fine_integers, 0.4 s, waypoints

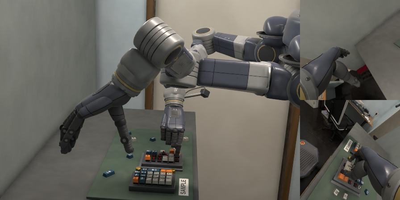R 390 -20 65, 0 -1 -100, -6 100 -1, 19, tips 15 23 125, 15 69 125, 7 44 72, -10 40 64, -21 39 58. L 523 482 287, 0 0 -100, -100 0 0, 96, tips 15 12 123, 21 -106 124, 4 -106 125, -13 -107 122, -28 -104 102. Base. Camera 344 1189 607, 11 -95 -30, -99 -12 2
38954,-1954,6462,-1008,31392,-82,1906,1483,2257,12472,1501,6939,12518,659,4387,7202,-972,4000,6412,-2097,3898,5811,52264,48155,28700,22198,-22209,-25,9600,1506,1198,12309,2108,-10565,12424,400,-10619,12530,-1252,-10690,12154,-2813,-10437,10222,0,0,0

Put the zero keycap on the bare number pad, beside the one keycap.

38835,-961,6462,-471,31399,1,1685,1486,2456,12425,1507,6758,12482,663,4383,7279,-977,4007,6382,-2065,3907,5821,52280,48123,28733,22202,-22214,-17,9600,1506,1197,12309,2108,-10565,12424,400,-10619,12530,-1252,-10690,12154,-2812,-10437,10222,-68,-18,-2
